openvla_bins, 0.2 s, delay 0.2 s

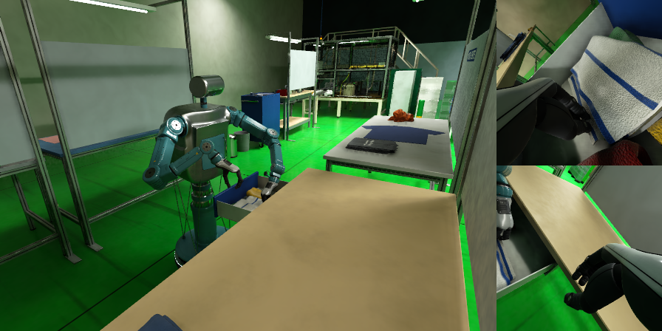R -74 95 1289, 6 94 33, 96 3 -26, 25, tips 15 27 124, 21 67 125, 4 67 125. L 107 229 1568, 3 94 34, 57 -30 77, 0, tips 15 -37 125, 22 -51 126, 5 -48 125. Base. Camera 1435, -3 -94 -34

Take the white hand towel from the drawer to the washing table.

128 128 128 128 128 128 67 128 128 128 128 128 128 128 128 128 126 117 122 126 128 128 0 128 128 128 128 128 128 128 128 128 128 128 128
